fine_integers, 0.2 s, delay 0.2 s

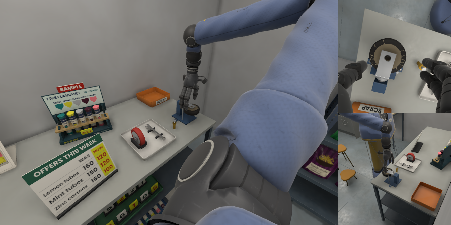R 332 -802 154, -1 1 -100, 11 99 1, 115, tips 0 -69 176, 15 68 178, -15 68 178. Base. Head -62 34. Camera 92 -88 580, 39 -73 -56, -88 -47 0
33230,-80232,15376,-1688,-31288,-149,11461,0,-6915,17631,1517,6822,17848,-1517,6771,17800,0,0,0,-10841,5910

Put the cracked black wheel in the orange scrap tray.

32312,-81926,15221,-5040,-30973,132,11516,0,-6872,17632,1517,6863,17843,-1517,6810,17784,-1,-3,-1,-10827,5911
